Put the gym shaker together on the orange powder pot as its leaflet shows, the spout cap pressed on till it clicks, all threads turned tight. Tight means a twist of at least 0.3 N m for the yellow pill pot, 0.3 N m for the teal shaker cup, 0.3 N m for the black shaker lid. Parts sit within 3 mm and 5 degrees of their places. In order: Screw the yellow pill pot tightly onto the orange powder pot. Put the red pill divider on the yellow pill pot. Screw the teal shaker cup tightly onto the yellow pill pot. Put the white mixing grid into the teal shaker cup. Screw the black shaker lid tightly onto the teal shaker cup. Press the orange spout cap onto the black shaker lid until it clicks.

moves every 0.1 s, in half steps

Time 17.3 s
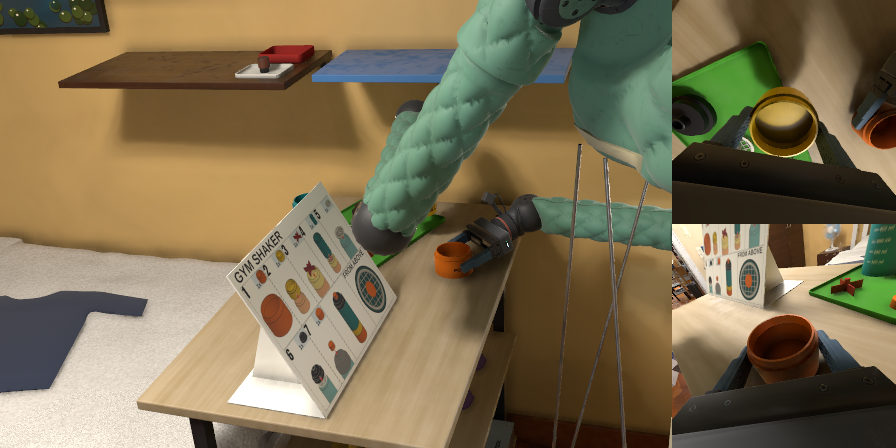C524 R547717666413529461459500591085e691679607 L535700710500600501530501405084e510656586

L540462389e488518419
L540468387e490516419
L541490385e494516414
L539512391e498516413
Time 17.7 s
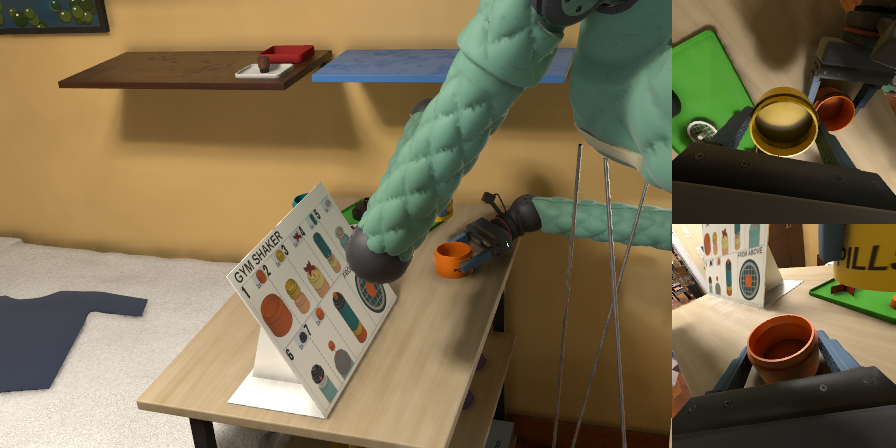C524 R547717666413529461459500591085e691679608 L542695687500600501530501405084e508659567

L535526402e503514419
L529528415e504510430
L524522438e503506451
L515512459e501502469
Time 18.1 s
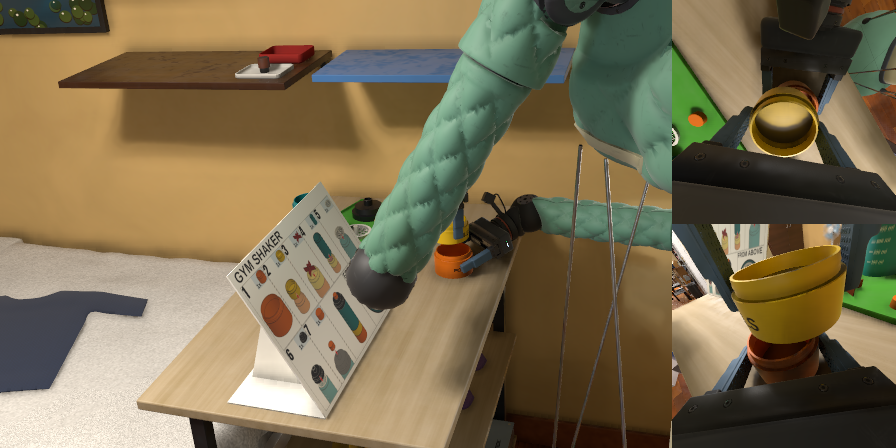C524 R547717666412529461459500591085e691679608 L548700670500600501530500405084e508661551

L510506476e500500485
L506502487
L504498495
hold
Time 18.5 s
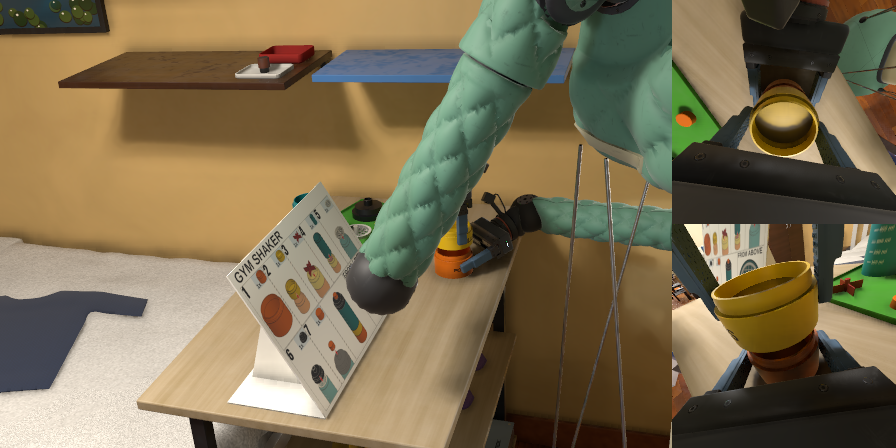C524 R547717666413529461459500591085e691679608 L549701666500600500530500405084e508662548

hold
L501514498
L501528498
L503528499
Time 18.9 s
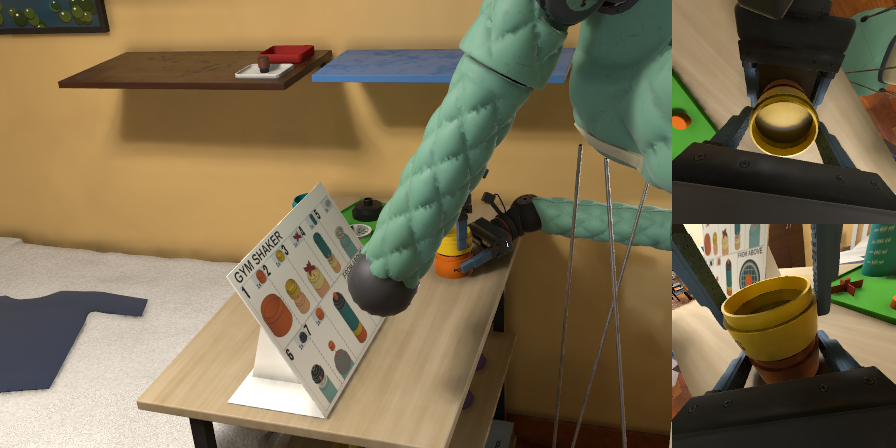C524 R547717666413529461459500591085e691679608 L549705666500600500530500405084e508662548

L503514499
L503506499
hold
hold
hold
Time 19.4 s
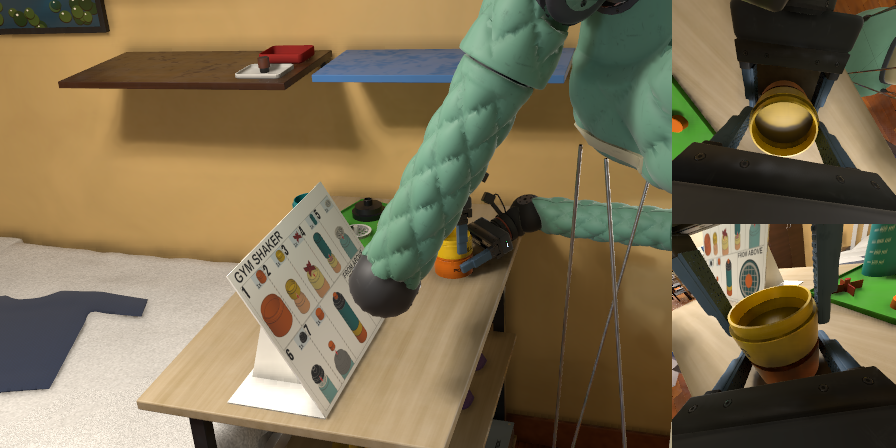C524 R547717666413529461459500591085e691679608 L549707666500600500530500405084e509662547

L503498499500522500500
L503500499500548500500
L503498499500582500500e436458530
L503498499500608500500
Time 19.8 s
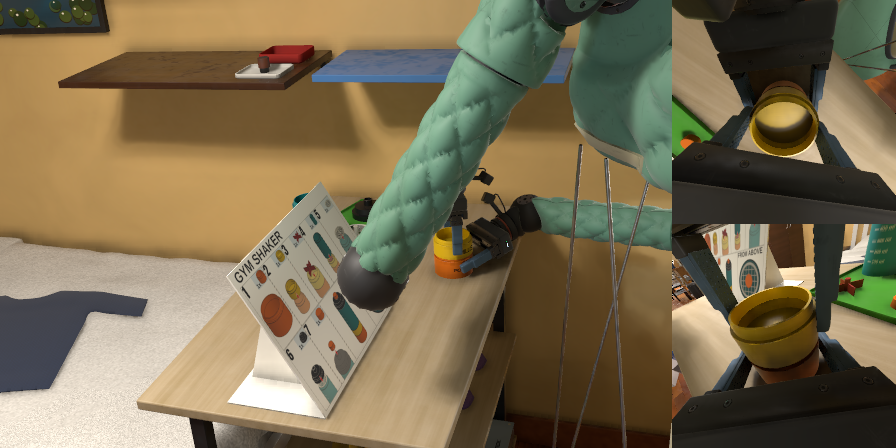C524 R547717666413529461459500591085e691679608 L549707666500600500499500400084e502658550

L503498499500624500500
L503498499500626500500e426440541
L503498499502624501500
L503498499502626501500
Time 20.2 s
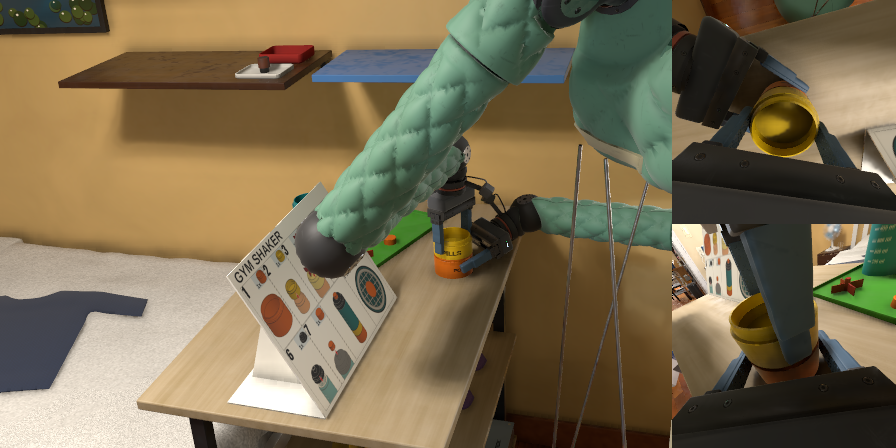C524 R547717666413529461459500591085e691679608 L549707666500600500422500438084e486646557

L503498499500624500500
L503498499500624500500e451442543
L503498499501626498500
L503498499500624500500
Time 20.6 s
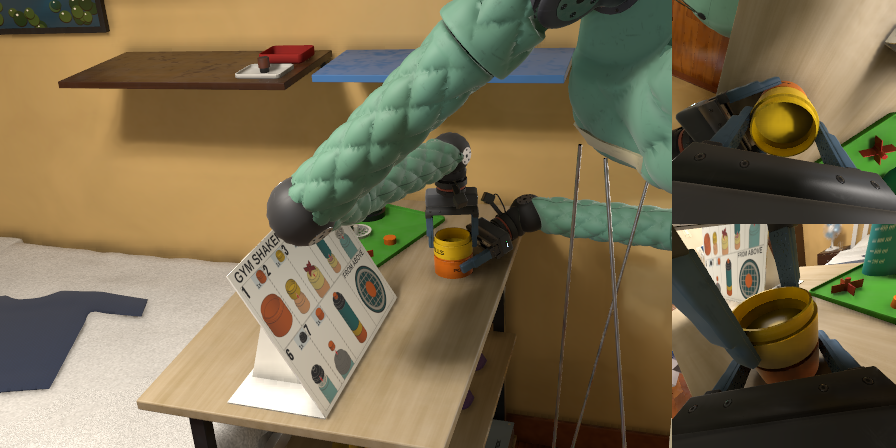C524 R547717666413529461459500591085e691679608 L549707666500600500403500523084e476634566

L503498499500622500500
L504498499500624500500e467446544
L504498499500626500500
L504500499498628499500
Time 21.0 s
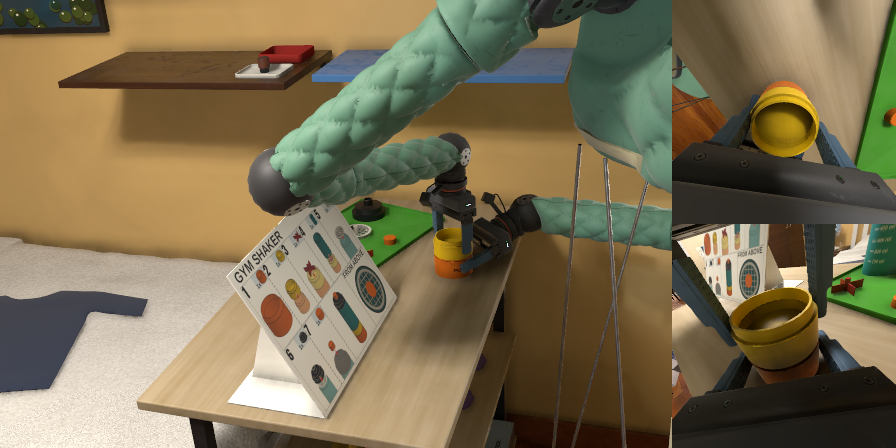C524 R547717666413529461459500591085e691679608 L549708666500600500455499589084e469623574

L504500499498626499500
L503500499500626500500
L503500499500626500500e480448548
L503500499498624499500
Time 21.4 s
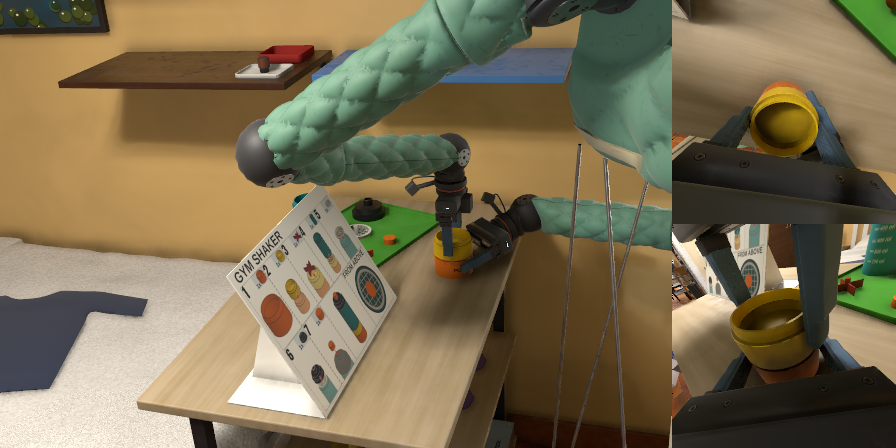C524 R547717665413529461459500591085e691679608 L549708666500600501542499591084e465612582

L503500499500624500500
L503500499500626500500
L503500497499626502500
L503500497500626500500
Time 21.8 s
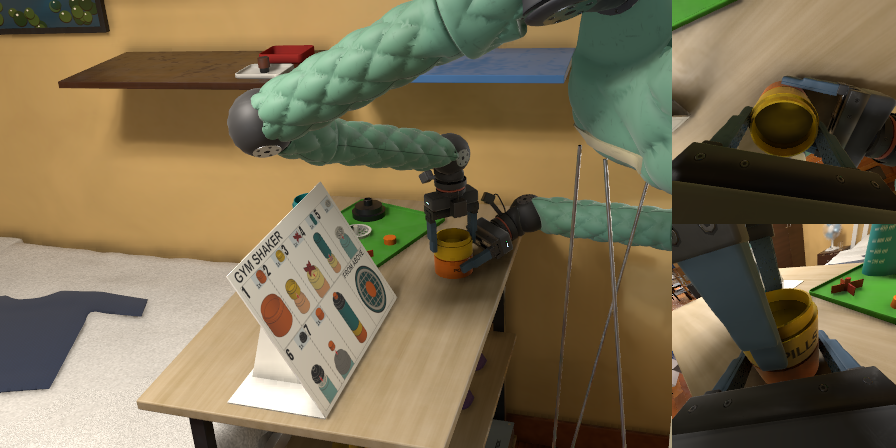C524 R547717665413529461459500591085e691679608 L549708666500600500597500523084e462602591

L503500499500624500500
L503500499500618500500e500446552
L503498499500586500500
L503498499500554500500
